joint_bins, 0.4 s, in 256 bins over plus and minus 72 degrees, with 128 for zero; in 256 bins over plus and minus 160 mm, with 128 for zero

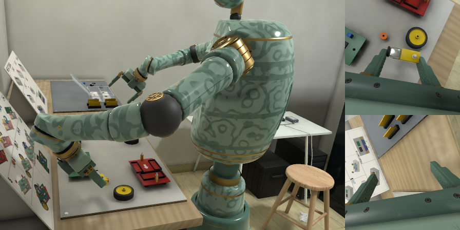R joints 60 59 -76 116 48 -78 -11, 529 -284 983, 69 -6 -72, -72 -22 -66, 110. L joints 56 63 -68 77 145 -113 92, 379 384 928, -38 -45 -80, -73 68 -3, 63. Torso joints 396. Base. Camera 72 1141 1410, 13 -94 -33, -98 -17 9

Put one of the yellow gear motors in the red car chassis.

128 128 128 128 128 128 128 255 121 125 138 137 131 120 80 122 128 128 128 128
